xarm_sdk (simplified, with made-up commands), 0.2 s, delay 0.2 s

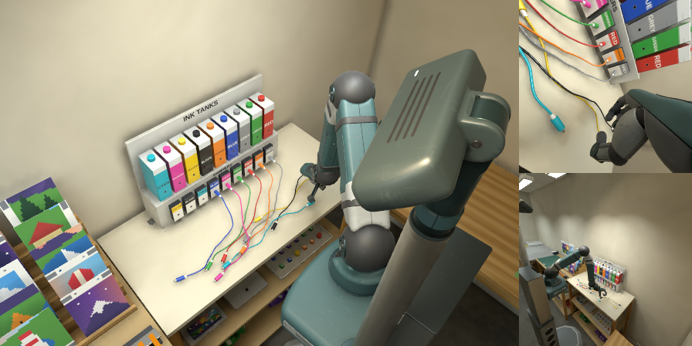R 413 -335 71, -10 -44 -89, 98 -18 -3, 14, tips 18 26 106, 17 67 108, 7 43 74. Base. Camera -111 531 1197, 46 -50 -74, -73 -68 1
arm.set_servo_cartesian([413.5, -335.0, 70.7, -178.3, 26.9, 80.4])
arm.set_gripper_position(121)
arm.move_thumb(17.6, 26.3, 106.1)
arm.move_index(17.3, 66.9, 107.6)
arm.move_middle(6.7, 43.1, 73.7)
base.move(0.0, 0.0, 0.0)

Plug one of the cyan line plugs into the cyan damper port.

arm.set_servo_cartesian([395.4, -295.6, 33.1, -179.7, 27.8, 81.9])
arm.set_gripper_position(120)
arm.move_thumb(17.6, 26.4, 106.0)
arm.move_index(17.2, 66.7, 107.5)
arm.move_middle(6.7, 43.5, 73.1)
